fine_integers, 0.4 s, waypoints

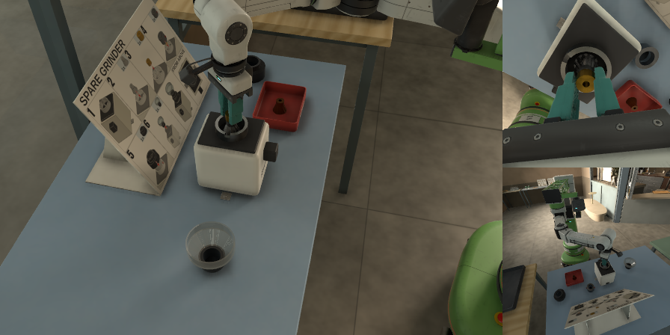R 847 374 202, 0 0 -100, 88 -48 0, 24. Camera 424 1096 981, 30 -58 -75, -89 -46 0
84684,37432,20240,26968,16059,-23,2385

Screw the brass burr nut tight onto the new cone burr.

84748,37527,20239,31281,3152,46,1286
